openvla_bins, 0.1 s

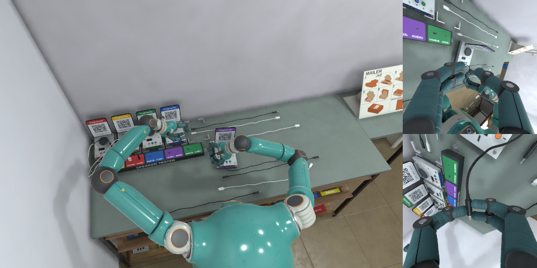R 48 113 1433, -56 31 77, 42 91 -5, 6, tips 0 -13 129, 12 10 130, -12 10 130. L -81 -4 1354, 61 17 77, 67 -63 -39, 17, tips 0 18 145, 12 -17 147, -12 -17 147. Base. Camera 1388, -1 -59 -80

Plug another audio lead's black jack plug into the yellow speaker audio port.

139 119 123 137 118 129 0 128 128 128 128 128 128 128 128 128 134 128 127 128 128 128 37 128 128 128 128 128 128 128 128 128 128 128 128
